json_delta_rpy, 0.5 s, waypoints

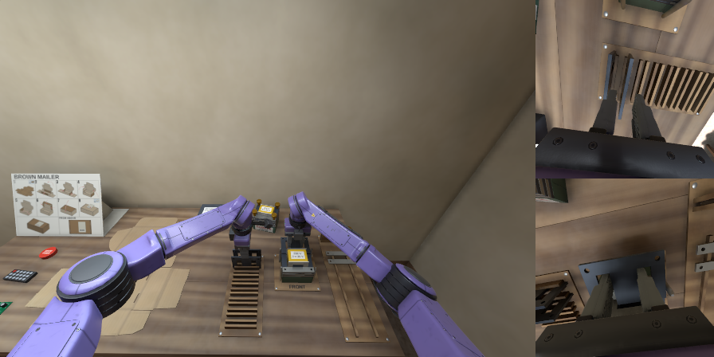R 589 -201 931, 1 0 -100, -18 -98 0, 38. L 566 0 959, 0 0 -100, -99 17 0, 26. Base. Camera 138 -15 1565, 82 -13 -56, -16 -99 0

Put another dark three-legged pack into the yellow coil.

{"right": {"position": {"x": -23.7, "y": 3.9, "z": -2.0}, "rotation": {"roll": 0.0, "pitch": 0.2, "yaw": 0.5}, "grip": 0.56}, "left": {"position": {"x": 0.5, "y": 0.3, "z": -0.3}}, "base": {"forward": 0.0, "left": -0.1, "turn_left": 0.0}}
